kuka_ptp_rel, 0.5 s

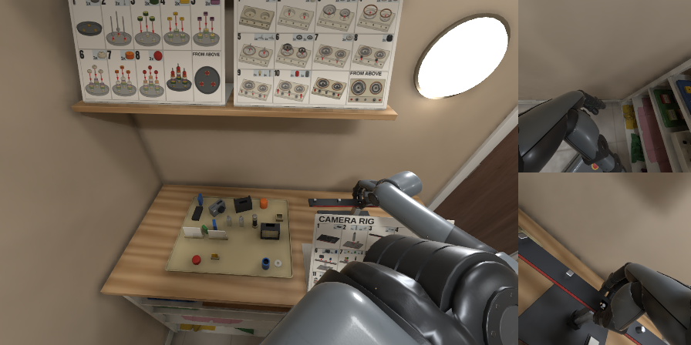R joints -50 44 32 108 46 -44 24, 242 -677 1055, 0 0 -100, 77 -64 0, 28, tips 17 24 123, 25 68 125, 6 68 124, -14 43 56. L joints -28 6 10 74 61 -35 20, 245 303 726, 26 -76 -60, -49 -64 59, 96, tips 17 13 122, 29 -106 123, 6 -107 125, -18 -107 121. Torso joints 893. Base. Head -40 42. Camera 114 -54 1654, 57 -48 -67, -64 -77 0

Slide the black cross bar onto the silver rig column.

R: PTP_REL {A1 0.98, A2 -0.49, A3 -1.33, A4 -1.35, A5 -0.90, A6 1.02, A7 -0.28}
R: GRIP(12.9)
